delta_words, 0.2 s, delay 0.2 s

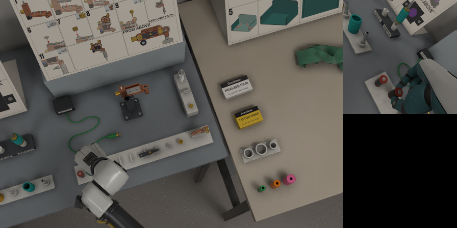R -240 1279 226, 0 100 0, -74 0 67, 5, tips 15 32 124, 16 60 125, 7 44 64, -10 42 57, -22 41 52. Base. Camera 1327, 0 96 29, 100 0 0

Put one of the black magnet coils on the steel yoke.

R right 52 up 65 away 48 cw 5 close 5t501511496i501489496m500500499r500500499l500500500 B500500500
